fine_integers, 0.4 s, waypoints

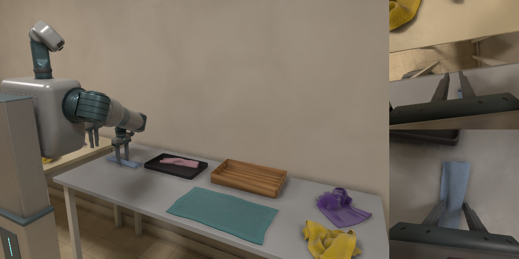R 630 167 819, 0 0 -100, -100 5 0, 60. L 614 399 889, -1 0 -100, 100 -3 -1, 29. Base. Camera -642 -1046 1532, 85 45 -28, 47 -88 1
62966,16724,81926,21575,-22793,-11,6001,61437,39908,88883,-22459,-21891,72,2949,0,0,0

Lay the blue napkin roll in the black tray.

62970,16785,81655,21624,-22854,-17,5701,61433,39912,88881,-22462,-21896,76,2949,-9,-17,3
